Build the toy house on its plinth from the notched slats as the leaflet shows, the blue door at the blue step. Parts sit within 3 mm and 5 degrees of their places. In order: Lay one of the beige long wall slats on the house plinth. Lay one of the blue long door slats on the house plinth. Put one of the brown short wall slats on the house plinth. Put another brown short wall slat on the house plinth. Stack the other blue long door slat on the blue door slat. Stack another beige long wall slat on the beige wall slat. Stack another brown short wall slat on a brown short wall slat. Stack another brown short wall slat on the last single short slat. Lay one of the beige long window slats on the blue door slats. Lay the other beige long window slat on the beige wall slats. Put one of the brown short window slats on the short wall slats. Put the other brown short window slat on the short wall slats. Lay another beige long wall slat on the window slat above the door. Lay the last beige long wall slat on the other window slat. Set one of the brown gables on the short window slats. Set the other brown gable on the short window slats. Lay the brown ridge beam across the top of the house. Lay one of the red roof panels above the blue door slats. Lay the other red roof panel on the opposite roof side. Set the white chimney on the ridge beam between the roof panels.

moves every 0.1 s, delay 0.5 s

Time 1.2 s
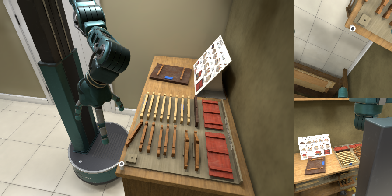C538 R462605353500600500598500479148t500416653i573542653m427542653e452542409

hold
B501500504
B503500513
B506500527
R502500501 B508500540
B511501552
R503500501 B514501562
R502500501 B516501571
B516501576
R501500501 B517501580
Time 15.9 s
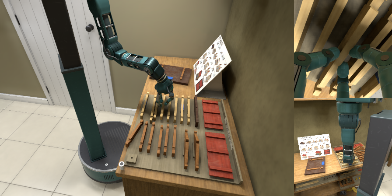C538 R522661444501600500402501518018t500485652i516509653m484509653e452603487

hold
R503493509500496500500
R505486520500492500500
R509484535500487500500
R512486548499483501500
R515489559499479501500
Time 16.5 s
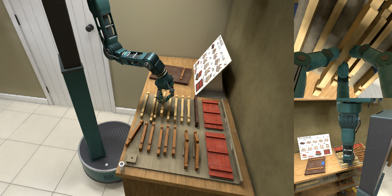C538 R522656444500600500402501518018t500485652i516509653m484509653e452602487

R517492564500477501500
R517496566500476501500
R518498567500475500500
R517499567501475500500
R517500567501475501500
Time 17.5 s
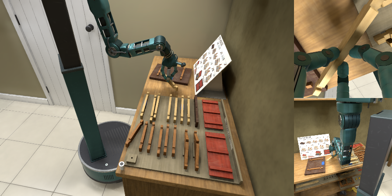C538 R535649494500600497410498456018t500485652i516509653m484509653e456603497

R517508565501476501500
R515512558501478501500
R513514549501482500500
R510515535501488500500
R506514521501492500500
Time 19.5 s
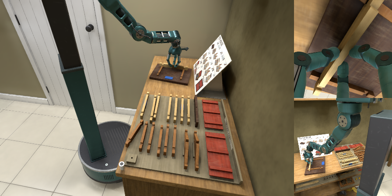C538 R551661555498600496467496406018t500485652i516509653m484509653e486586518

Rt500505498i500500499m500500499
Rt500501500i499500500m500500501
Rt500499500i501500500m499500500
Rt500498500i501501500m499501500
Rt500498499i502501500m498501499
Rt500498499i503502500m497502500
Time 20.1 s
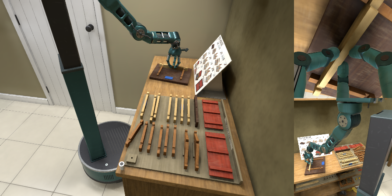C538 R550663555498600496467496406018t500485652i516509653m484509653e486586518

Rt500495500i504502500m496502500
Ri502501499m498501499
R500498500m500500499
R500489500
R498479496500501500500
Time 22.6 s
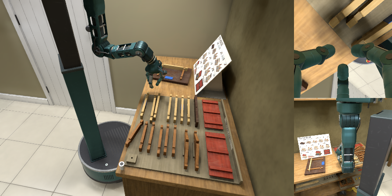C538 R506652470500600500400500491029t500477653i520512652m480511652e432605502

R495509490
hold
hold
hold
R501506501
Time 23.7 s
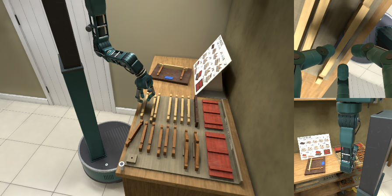C538 R495660449500600500402500518029t500477653i520512652m480511652e434605502

hold
R500500500
hold
Rt500504501i497498500m503498500
Rt500510497
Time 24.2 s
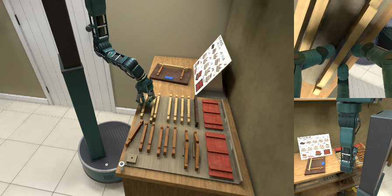C538 R496666449499600500402499518029t500477653i520512652m480511652e434605501

Rt500511497m502499500
Rt500512496m501499500
Rt500511495i498499500m502499499
Ri496498500m504498499
Rm505497498
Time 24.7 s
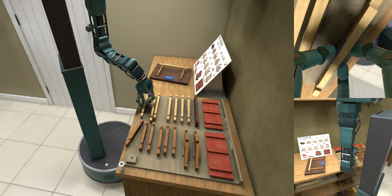C538 R496666449500600500402500518024t500481653i518511652m482510653e434605501

Rt500510496i495497500m506496498
Ri495497498m507496497
hold
hold
R500496500
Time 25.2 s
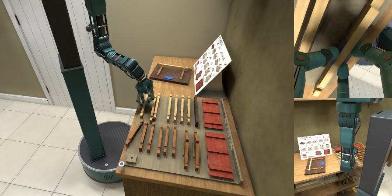C538 R496666449500600500402500518022t500484652i518511653m482511653e434605501

R500492500
R500486500
R500482500
R500481500
R500483500
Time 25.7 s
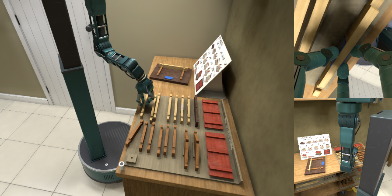C538 R496666449500600500402500518021t500484652i518510654m482510653e434605502

R500490500
hold
hold
R505493508500495500500
R511485518500490499500
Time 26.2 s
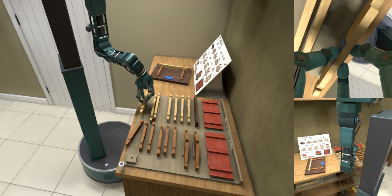C538 R496657449500600500402500519021t500484652i518510654m482510653e434605502

R519482533499483500500
R526485545499477500500
R532489554500471500500
R535493558500468500500
R536497561500467500500
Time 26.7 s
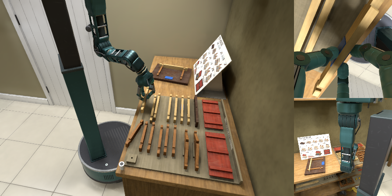C538 R498654452500600500401500512021t500484652i518510654m482510653e434605501

R536500562500467501500
R536500563501467501500
R536501562501467500500
R536504562501468500500
R536507560501468500500
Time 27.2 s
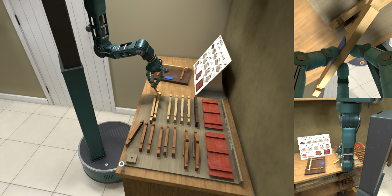C538 R513649479500600497407499463021t500484652i518510654m482510653e437605499

R532511555501471501500
R528515547501475500500
R520516534501482500500
R512514520501489500500
R505509509
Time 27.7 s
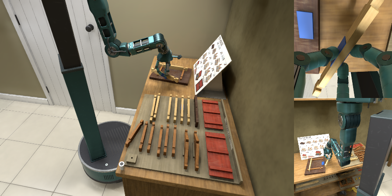C538 R531650511500600496442497418021t500484652i518510653m482510653e456603499

hold
hold
hold
R501504500500499500500
R501508501
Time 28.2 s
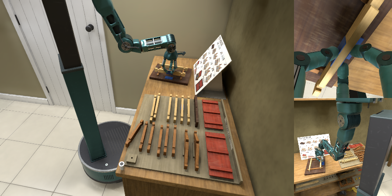C538 R540657526500600496467497406021t500484652i518510653m482510653e469598503

R501508501
R500507500
R500506500500500499500
R500506500
R500505500
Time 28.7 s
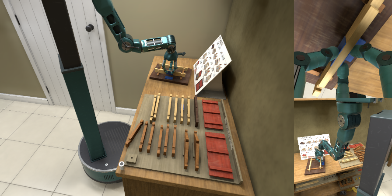C538 R540659527500600497468497405021t500484652i518510653m482510653e469598503

R500504500
hold
hold
hold
Rt500505498i500500499m501500500
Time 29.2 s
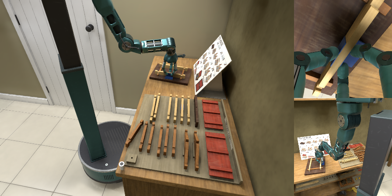C538 R540662527501600497468497405021t500484652i518510653m482510653e469598503

R500501500t500501500i499500500
Rt500499500i501500500m499500500
Rt500498500i501501500m499501500
Rt500498499i502501500m498501500
R500500500t500498499i503502500m497502500
Rt500498500i503502500m497502500
R500497500i502501500
R499487499t500498500i500500499m499500500
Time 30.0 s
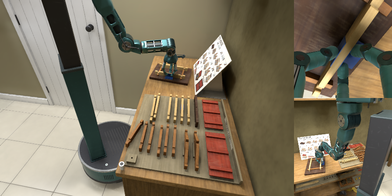C538 R540663527501600497468497405024t500482653i518511654m482510653e469598503

R497476493i499499500m502499500
R490473476500503500500i498499500
R482477458500506500500i498499500
R476485444501508500500
R473491437501509501500
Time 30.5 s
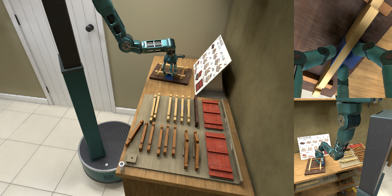C538 R540662527501600497468497405031t500479653i522513653m478513653e469598503

R472496434500509501500m500500499
R472498435499509500500
R472499435499509500500
R472499435500509501500
R472499434500510501500
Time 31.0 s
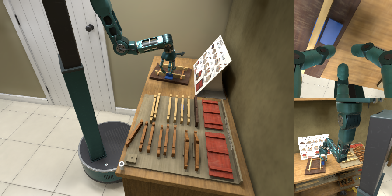C538 R533651508501600498460499408029t500478652i520511653m480511653e458602497

R472499434500510501500
R471499433499509501500
R472498434499509500500
R472498434500509500500
R472498434500509501500
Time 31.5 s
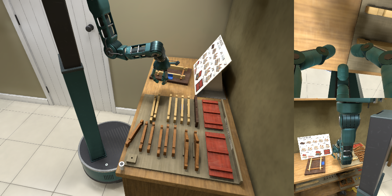C538 R519650475501600499446500416028t500478652i520511653m480511652e451603491

R472498433500509501500
R472498433499510501500
R472499433499510501500
R472500436500509500500
R475503442500508500500
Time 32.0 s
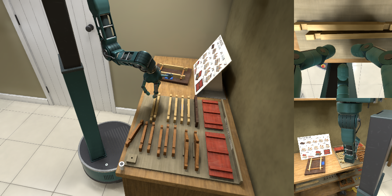C538 R504649441501600500433501426029t500478652i520511653m480511652e452601478

R479506451499507500500
R485509465499505501500
R490510479
R496507491499501500500
hold
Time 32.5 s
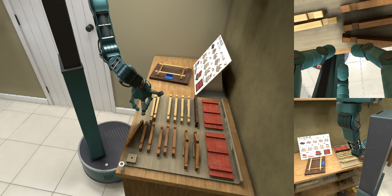C538 R490649408501600500422501438029t500478652i520511653m480511652e452592456

hold
hold
hold
R500501500
R500506500e500505500
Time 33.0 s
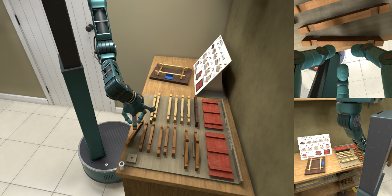C538 R485653394500600500418500443029t500478652i520511653m480511652e451586448

R500512500e500512500
R500516501e500517500
R500513500e500515500
Re500508500
R500501500
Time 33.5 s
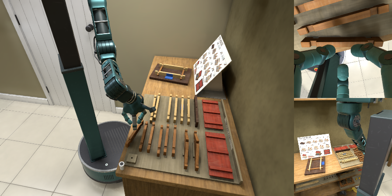C538 R485653394500600499418500443029t500478652i520511653m480511652e451586448

hold
hold
hold
R501507500501500500500
R502514500
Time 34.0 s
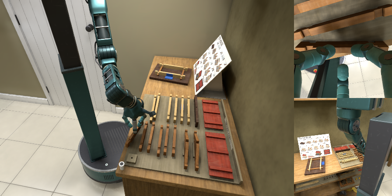C538 R485658395500600499418500443029t500478652i520511653m480511652e451592448

R502516500
R501514500
R500510501
R499506501
R499503500
hold
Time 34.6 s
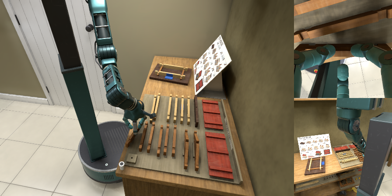C538 R485663395500600500418500443029t500478652i520511653m480511652e452591446

R500500500
hold
Rt500504500i496498499m504498500
R500500500500500501500m508495496
hold
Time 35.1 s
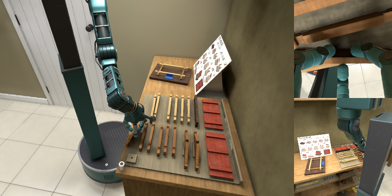C538 R485666395500600500418500443029t500478652i520511653m480511652e452590445

Ri498499500m508496496
Rt500502500i498499500m508496496
Rt500503500i496498500
Rt500504499i495497499m507496496
Rt500505498i494497498
hold
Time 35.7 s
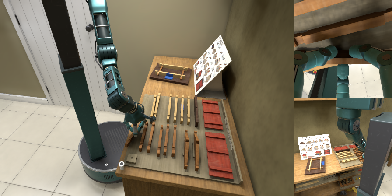C538 R485666395500600500418500443020t500481653i517510653m486508650e452590445

Ri495497497
hold
hold
R500496501
R500492501
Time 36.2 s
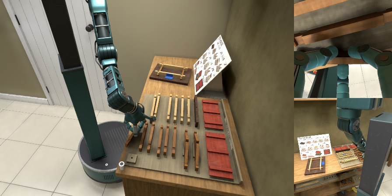C538 R485666395500600500418500443017t500483653i515509653m487508649e452590445

R500486500
R500482500
R500481500
R500484500
R500490500
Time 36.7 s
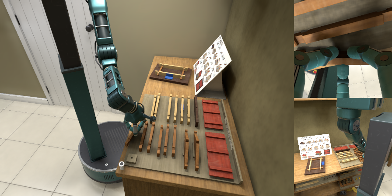C538 R485665395500600500418500443016t500483652i514508652m486508649e452590446

hold
hold
hold
R502493509
R505487520500499499500
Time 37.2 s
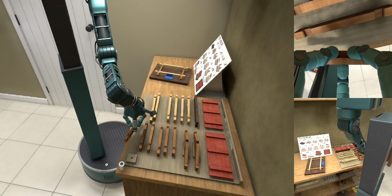C538 R485657395500600500418500443016t500483652i514508652m486508649e452592448

R510486537
R514488549500499499500
R516491560500499499500
R518493565500498498500
R518495567
R519496567500499499500
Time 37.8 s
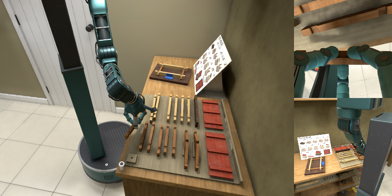C538 R486653400500600500418500443016t500483652i514508652m486508649e451597455

R519497567500499498500
R518497567500498498500
R518497567
R518497567500498498500
R519497566
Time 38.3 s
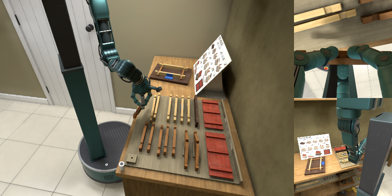C538 R495649432502600499419501441016t500483652i514508652m486508649e448608480

R519497567500499498500
R519497566501499498500
R519498567501498498500
R519498566500498498500
R519498567500498498500
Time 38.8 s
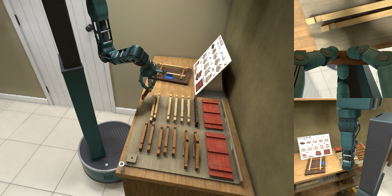C538 R504647466505600498421502438016t500483652i514508652m486508649e438611498

R520498567500499497500
R520499567500499497500
R520503567
R520507565501498498500
R518512559
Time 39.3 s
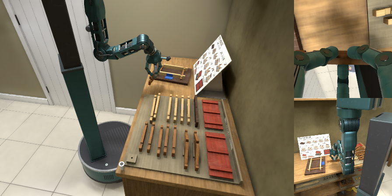C538 R513646501507600497423503436016t500483652i514508652m486508649e434611499

R515515550500499499500
R511516535500499499500
R507514521
R503509509
R502504503
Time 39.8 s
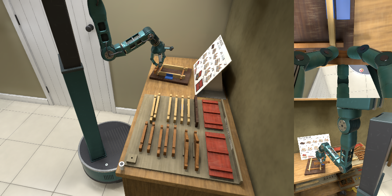C538 R523647534510599497425506434016t500483652i514508652m486508649e445610503

R501501500
hold
hold
R500503501
R501507501
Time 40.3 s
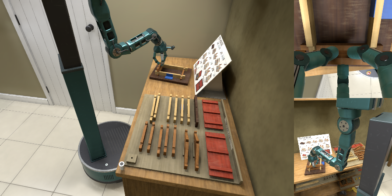C538 R526654548511599497425506434016t500483652i514508652m486508649e450609507

R501509501
R500508500
R500506500
R500505500
R500505500
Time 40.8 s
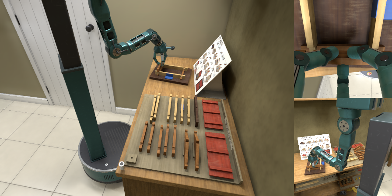C538 R526655548511599497425506434016t500483652i514508652m486508649e450609507

R500505500
hold
R500501500
hold
hold
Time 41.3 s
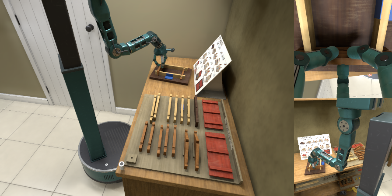C538 R527659548511599497425506434016t500483652i514508652m486508649e449609506

Rt500499500i501500500m504498498
Rt500501500i499500500m501500500
Rt500499500i501500500m499500500
Rt500498500i501501500m499501500
Rt500497500i502501500m498501500
Rt500497500i502501500
R500499500i502501500
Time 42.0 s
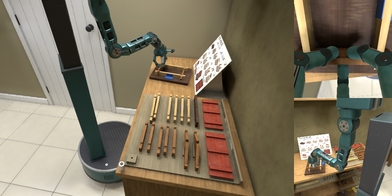C538 R527660548511599497425507434017t500483652i515508652m486508649e449609506

R500491499
R501482499m502499500
R501478500
R501480500t500499500i502501500m500500501
R500487500m498501502
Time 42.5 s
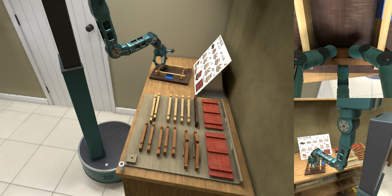C538 R527660548511599497425506434023t500479653i517510652m483510650e449609506

Rt500499500m497502502
hold
Rm498501501
B500500501
B500500508
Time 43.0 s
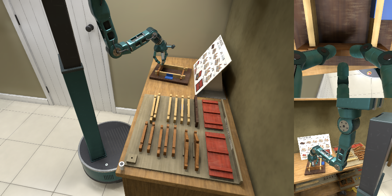C538 R527651548512599497425507434025t500478652i519511652m484509651e451609507

B500500521
R500500501 B500500538
B500500552
R499500502 B500500563
B500500571
B500500576
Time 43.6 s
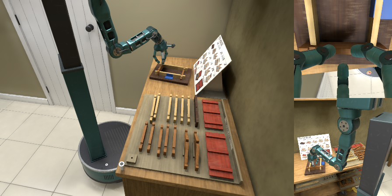C538 R526651549511599497426506433027t500478652i519511652m481511652e450609508

B500500577
B500500574
B500500567
B500500558
B500500547
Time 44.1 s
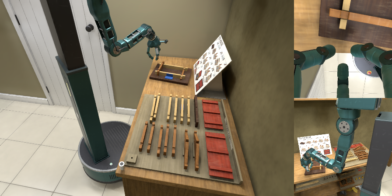C538 R511651571512599499442506419027t500478652i519511652m481511652e446609515

B500500532
R501500499 B500500516
R502500499 B495500498
B484500478
B469501458
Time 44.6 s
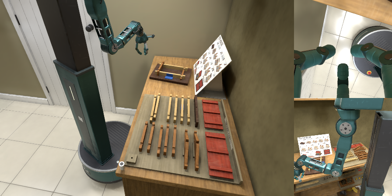C538 R489651591512599502463506407027t500478652i519511652m481511652e439609520

R499498496 B457502443
R498497494501501500500 B451503436
B451503436
B456502444
B467501459
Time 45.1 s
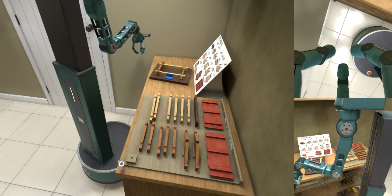C538 R487651589511599502464506407027t500478652i519511652m481511652e437609515

R501502505 B482501477
B498500487
B511500481
B523500463
B531499446
